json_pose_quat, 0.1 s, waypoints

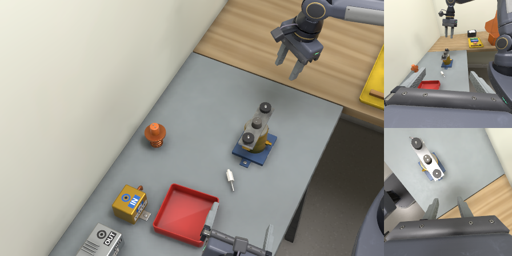R 441 -365 191, 21 9 -97, 77 -62 11, 46. L 440 106 236, 5 -95 -32, -97 3 -24, 110. Camera 348 629 1291, 20 -55 -81, -95 -30 -3
{"right": {"position": [0.441, -0.365, 0.191], "rotation": [0.004, 0.894, 0.433, 0.113], "gripper": 0.046}, "left": {"position": [0.440, 0.106, 0.236], "rotation": [0.345, 0.514, -0.627, 0.473], "gripper": 0.110}}

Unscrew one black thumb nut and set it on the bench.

{"right": {"position": [0.473, -0.291, 0.176], "rotation": [0.002, 0.874, 0.485, 0.015]}, "left": {"position": [0.440, 0.107, 0.235], "rotation": [0.345, 0.513, -0.628, 0.473]}}
